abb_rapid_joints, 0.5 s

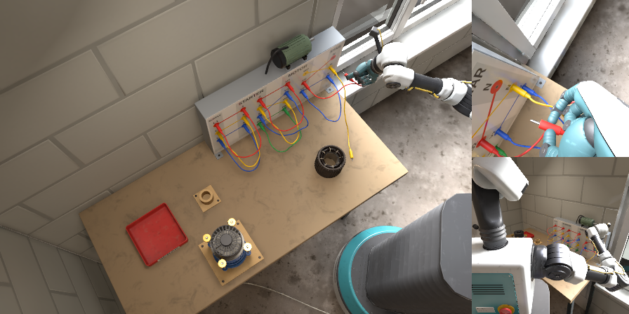R joints 17 57 103 47 -95 148, 491 -518 217, 72 26 -64, -38 -62 -68, 1, tips 17 35 106, 19 56 108, 7 45 62, -11 43 56, -22 42 51. Torso joints 422. Base. Camera 642 347 1418, 13 -37 -92, -97 -23 -5
MoveAbsJ [16.7,57.3,102.8,47.4,-94.5,148.4], vmax, fine, tool0;
g_MoveTo 0.9;
Set_thumb [16.7,34.7,105.9];
Set_index [19.1,55.8,107.8];
Set_middle [6.5,45.3,62.2];
Set_ring [-10.6,43.0,56.2];
Set_little [-22.2,41.9,51.1];
Set_torso [422.3];
Set_base [0.0,0.0,0.0];

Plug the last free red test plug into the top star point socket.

MoveAbsJ [26.9,50.0,89.8,39.7,-94.8,147.0], vmax, fine, tool0;
g_MoveTo 0.0;
Set_thumb [17.8,38.8,103.8];
Set_index [19.9,50.7,104.8];
Set_middle [6.6,45.4,62.1];
Set_ring [-10.8,43.2,56.0];
Set_little [-21.5,41.1,50.9];
Set_base [-0.1,0.0,0.0];
